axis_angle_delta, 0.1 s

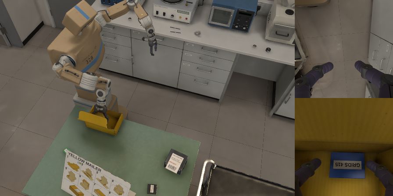R 306 -397 909, 1 -50 -86, -100 -2 -1, 84, tips 0 -51 146, 0 50 147. L 468 330 1003, 17 5 -98, 2 100 6, 39, tips 0 28 146, 0 -27 146. Base. Camera 954 -1229 2506, -20 57 -79, 94 34 1

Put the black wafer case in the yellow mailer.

right position: 0.0 0.0 3.7; rotation: -0.10 0.89 -0.44 0.3; gripper: 8.0; thumb: 0.0 -0.2 0.0; index: 0.0 0.1 0.0
left position: 0.0 0.0 0.0; rotation: 0.99 -0.08 0.08 0.1; gripper: 3.9; index: 0.0 -0.1 0.0
base: 0.0 0.0 0.0
